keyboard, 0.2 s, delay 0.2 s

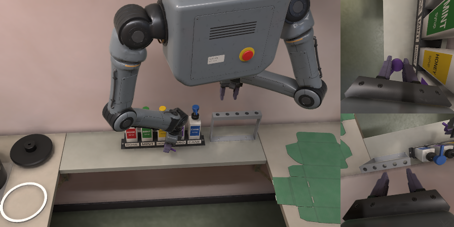R 273 1034 1170, 0 100 0, -100 0 -7, 50. L -7 1258 1055, -24 97 2, 8 0 100, 31. Base. Camera 1336, 1 70 71, 100 -1 0

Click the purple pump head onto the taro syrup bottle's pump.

L> d8 r38 w9 e8 x31
